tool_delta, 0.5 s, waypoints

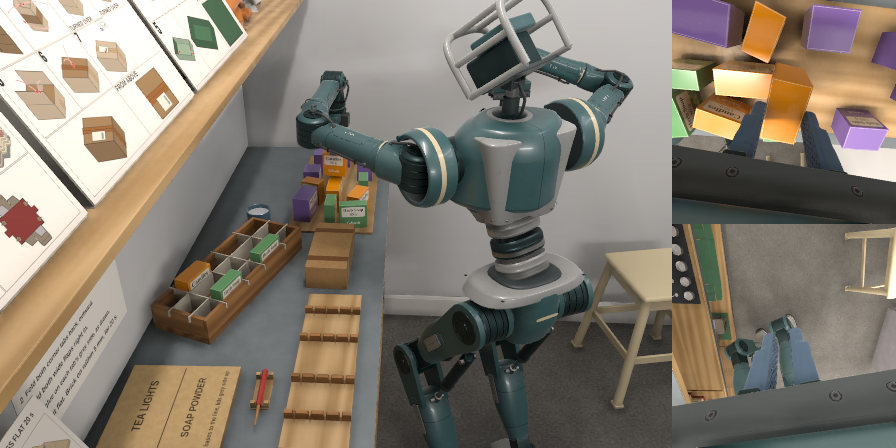R 491 693 1824, 1 100 1, 99 -1 15, 15. L -24 767 1817, 0 100 1, 23 -1 97, 39. Base. Camera 943, -1 49 87, 100 3 0

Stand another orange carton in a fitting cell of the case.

R500500500500500500500 L572310495500499442491
